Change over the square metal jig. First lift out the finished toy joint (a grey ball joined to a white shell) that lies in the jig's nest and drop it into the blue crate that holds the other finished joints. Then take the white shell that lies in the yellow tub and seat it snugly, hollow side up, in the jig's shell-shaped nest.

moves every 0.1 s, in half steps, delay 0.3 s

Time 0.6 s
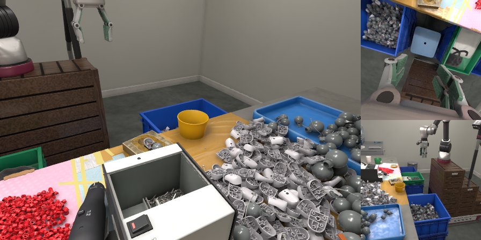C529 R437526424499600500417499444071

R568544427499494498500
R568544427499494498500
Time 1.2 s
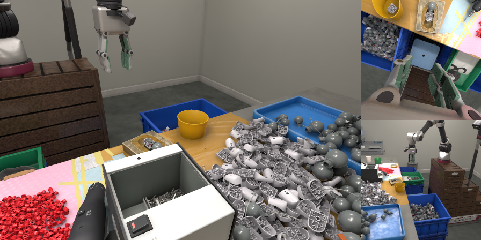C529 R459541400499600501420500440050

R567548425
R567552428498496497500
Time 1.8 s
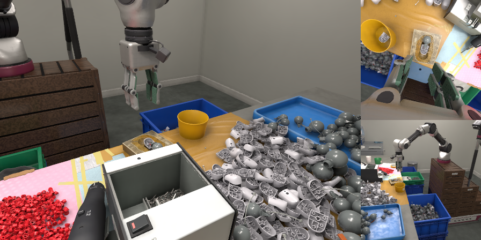C529 R480558376499600501423500436050

R512518486
hold
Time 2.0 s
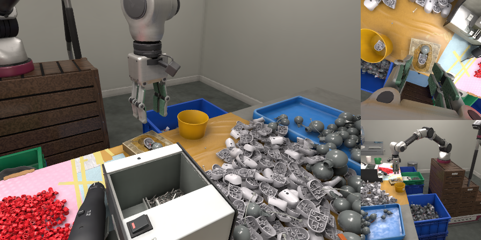C529 R485564370499600501424500435050

R500496500
hold
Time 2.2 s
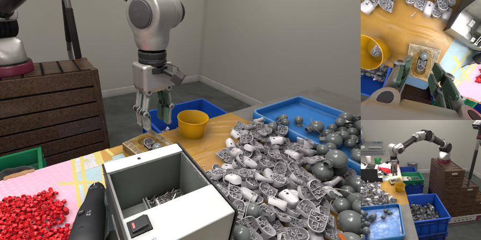C529 R488567368499600501424500435050

hold
hold
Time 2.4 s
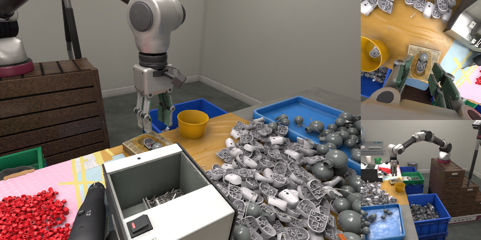C529 R488568367500600500424500435050

hold
R497492502
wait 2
R498496501
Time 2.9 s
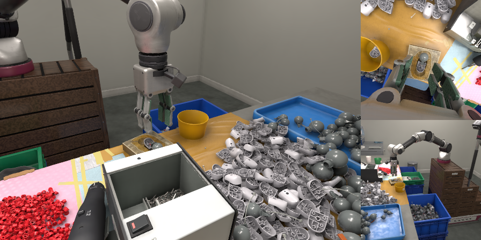C529 R488568367500600500424500435050

hold
R498498501
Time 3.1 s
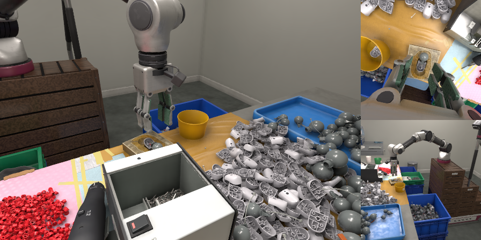C529 R488567367500600500424500435050

R497510500
R495524496499498498500
R494538495497496500500
R492544496
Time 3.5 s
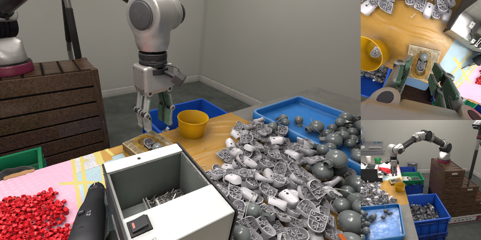C529 R488567367500600500424500435050

R493544497500498500500
R496538498
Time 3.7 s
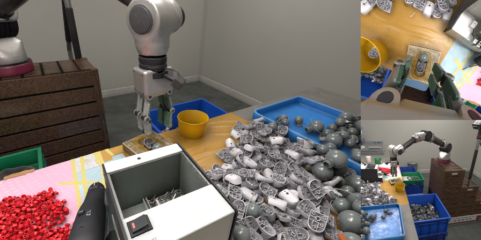C529 R488570367500600500424500435050

R497532500
R498528501
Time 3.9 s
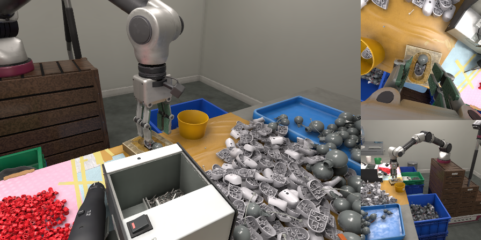C529 R487575367500600499425499434050

R498514501
R498502501
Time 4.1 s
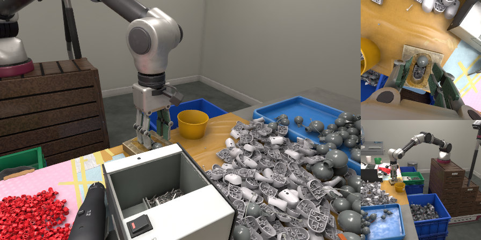C529 R487579366500600500426500433050

hold
R498496501500500500474
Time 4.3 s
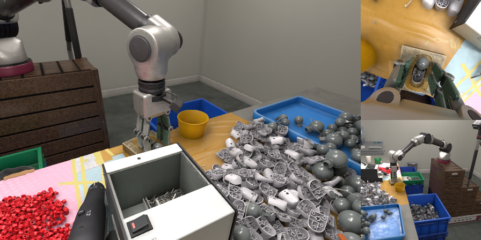C529 R487583366500600500426500433050

hold
hold
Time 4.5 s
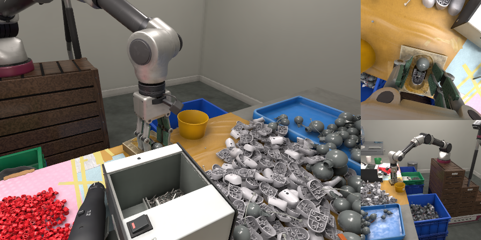C529 R487584366500600500426500433050

hold
hold
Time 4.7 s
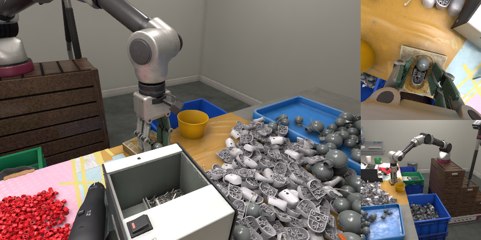C529 R487584366500600500426500433050

hold
hold
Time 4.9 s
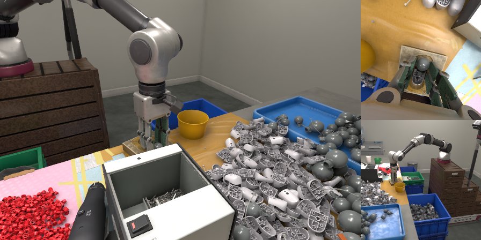C529 R487584366500600500426500433033

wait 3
R497478500
R497458500
R498432501
R499416506500498500500
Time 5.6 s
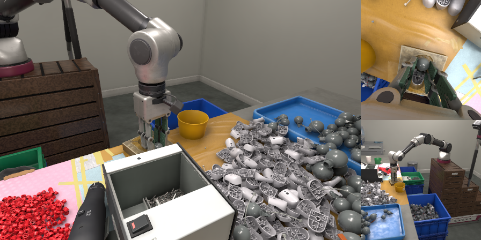C529 R487584366500600500426500433028

R502408520500494500500
R507412541501488502500
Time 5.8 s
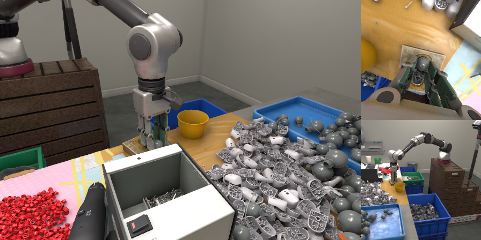C529 R487582366500600499426500433028

R515438573501478502500
R519470597500470500500
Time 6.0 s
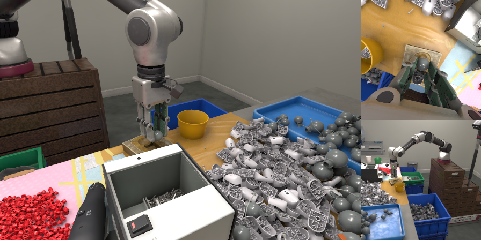C529 R487572367500600499426500433028

R522492607500468500500
R522496610500468500500
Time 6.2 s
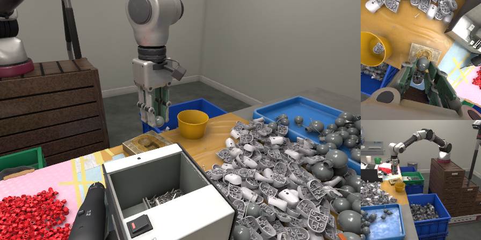C529 R487565369500600499428500431028

R523496609502466499500
R522496607502466499500
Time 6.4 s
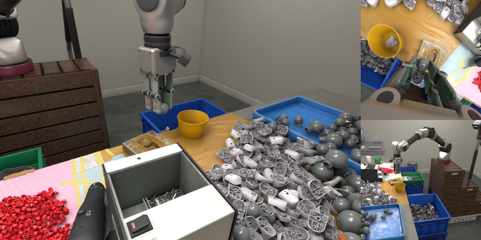C529 R490559380500600499437500422028

R522496607500468500500
R520496608500468500500
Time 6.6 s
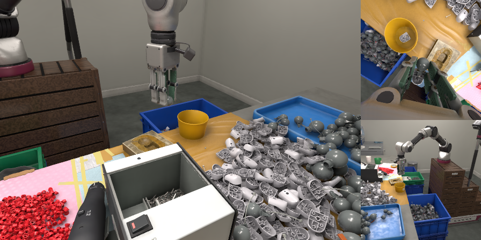C529 R493559392500600499446499416028

R522498607502466499500
R522502607503466500500
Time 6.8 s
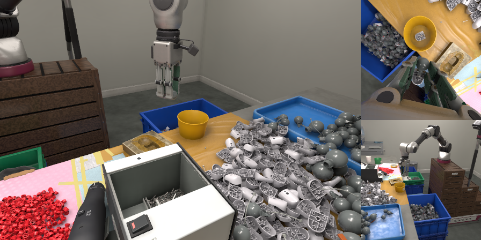C529 R496559403500600500458500409028

R522512607501466502500
R522522604500464500500
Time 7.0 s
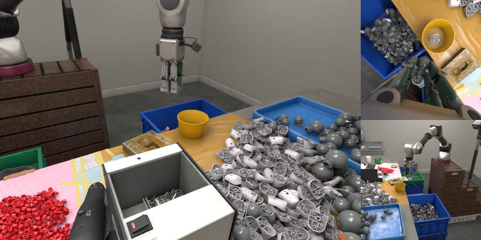C529 R498559412500600499466499406028

R519536597502462499500
R519548589502462499500
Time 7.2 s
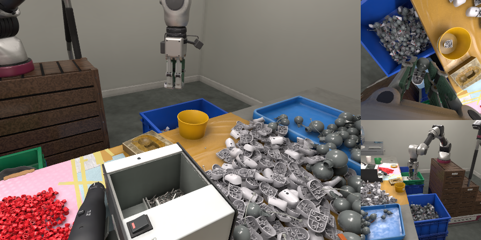C529 R501560426500600500481500402028

R517564579500464497500
R513580567500464497500
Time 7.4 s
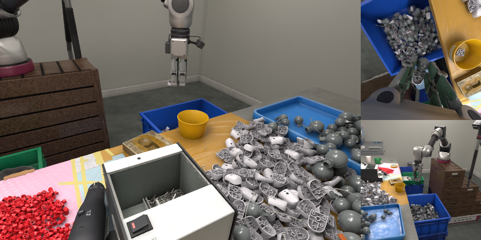C529 R504562437499600499495499400028

R509590550502466499500
R507598537500470500500
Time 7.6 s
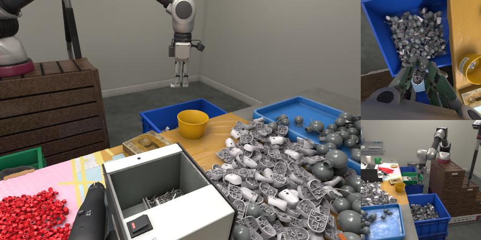C529 R506568447499600500509500400028

R503602522499474498500
R502606513500476497500
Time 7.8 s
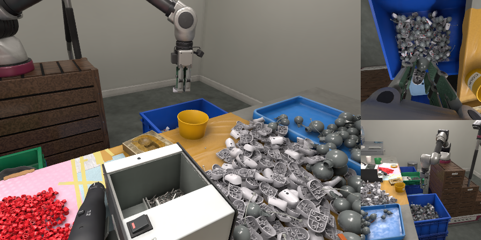C529 R508576454500600500522500403028

R501606504500478497500
R499604498502480499500
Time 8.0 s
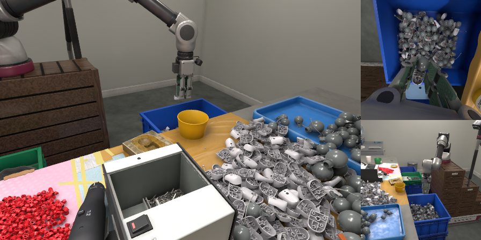C529 R509584458499600500531500405028

R498594497502482499500
R498580497499484498500
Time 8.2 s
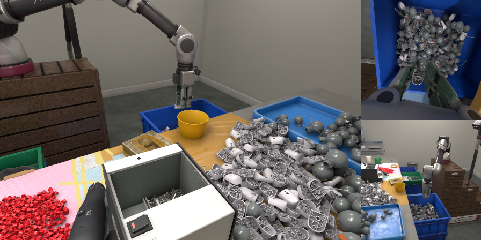C529 R509596460499600499540500408028

R499558498499488498500
R499536498500494497521
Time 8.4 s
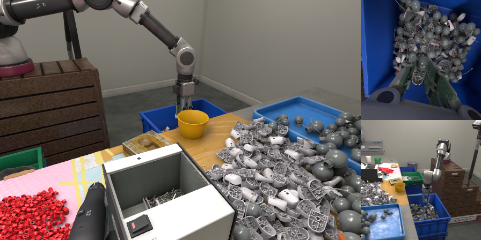C529 R509610461499600500549500413028

R499516498
R497502500500498500500
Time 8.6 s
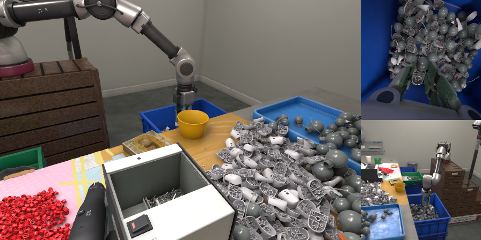C529 R509617461499600500553501415028

hold
hold
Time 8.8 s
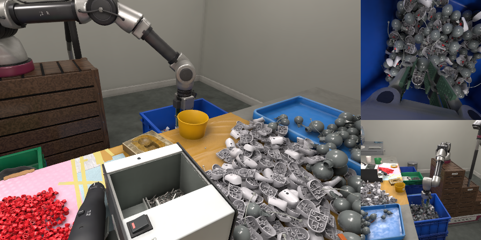C529 R509623461500600500556500417028

hold
hold
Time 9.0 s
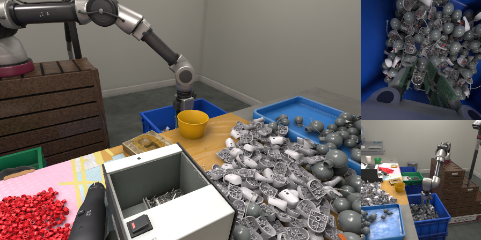C529 R509625460500600500557500418028

hold
R497478500499496498500
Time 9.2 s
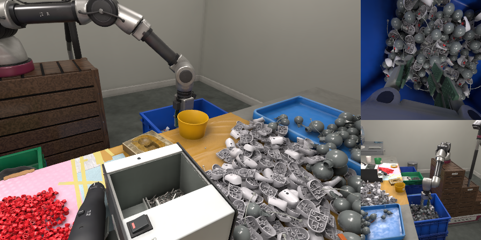C529 R509625460500600500557500418050

R497456500499490498500
R498430501500484500500
